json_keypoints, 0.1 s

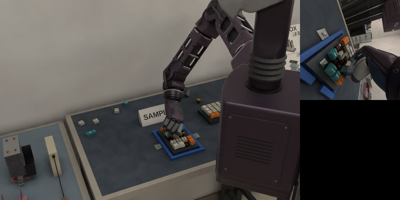R 350 -259 34, 32 39 -86, -73 68 3, 7, tips 15 25 90, 15 53 91, 6 37 57, -8 34 51, -18 34 46. Base. Camera 0 634 758, 36 -78 -52, -92 -39 -4
{"arm": {"points": [311.4, -304.7, 137.3, 360.5, -267.9, 33.2, 340.4, -249.2, 34.0], "thumb": [14.9, 24.8, 90.0], "index": [14.8, 53.2, 91.2], "middle": [5.7, 36.6, 56.5], "ring": [-8.1, 34.5, 50.6], "little": [-18.3, 34.2, 45.5]}, "base": [0.0, 0.0, 0.000]}

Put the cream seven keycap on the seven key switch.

{"arm": {"points": [312.1, -304.7, 145.4, 361.7, -268.6, 41.3, 340.8, -249.1, 42.0], "thumb": [14.6, 24.0, 89.9], "index": [14.9, 54.3, 91.0], "middle": [5.7, 36.6, 57.5], "ring": [-8.1, 34.6, 51.4], "little": [-18.2, 34.2, 45.4]}, "base": [-0.1, 0.0, 0.000]}
